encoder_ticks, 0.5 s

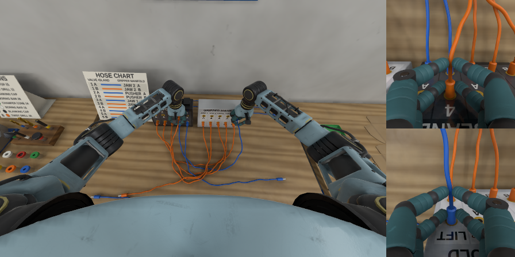R joints 46 40 -56 83 57 -87 -55, 515 -246 984, 2 0 -100, 2 100 0, 3, tips 19 -10 129, 19 9 129, -19 14 131, -19 -12 131. L joints 49 15 -59 72 46 -91 -46, 521 82 982, 2 1 -100, 2 100 1, 3, tips 19 9 130, 19 -10 130, -19 -13 131, -19 12 131. Torso joints 892. Base. Head 0 60. Camera 122 -1 1575, 50 0 -86, 0 -100 0
2567,2501,1410,2992,2695,1062,1418,3,19,-10,129,19,9,129,-19,14,131,-19,-12,131,2603,2217,1377,2866,2570,1011,1523,3,19,9,130,19,-10,130,-19,-13,131,-19,12,131,892,0,0,2048,2049,2725

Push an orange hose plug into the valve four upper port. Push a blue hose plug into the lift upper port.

2566,2503,1411,2996,2695,1060,1420,22,19,-19,131,19,20,131,-19,19,131,-19,-20,131,2604,2216,1377,2862,2570,1013,1522,22,19,19,131,19,-20,131,-19,-19,131,-19,19,131,892,0,0,2048,2049,2725
